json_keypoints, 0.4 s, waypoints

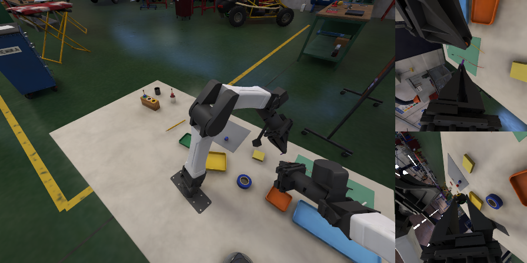R 352 95 126, 28 83 -49, -36 -38 -85, 22. L 394 124 153, 17 -76 -63, 14 65 -75, 3. Camera -107 61 647, 46 53 -72, 75 -66 0
{"right": {"points": [318.8, -4.4, 184.3, 359.9, 102.9, 143.8, 345.0, 87.0, 108.2]}, "left": {"points": [372.8, 214.7, 228.4, 395.1, 131.0, 144.6, 392.0, 116.2, 161.6]}}

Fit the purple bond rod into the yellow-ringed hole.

{"right": {"points": [318.8, -3.2, 185.7, 359.4, 101.7, 141.1, 346.9, 90.2, 114.0]}, "left": {"points": [370.5, 188.6, 206.0, 400.8, 103.9, 126.0, 397.7, 91.0, 141.0]}}
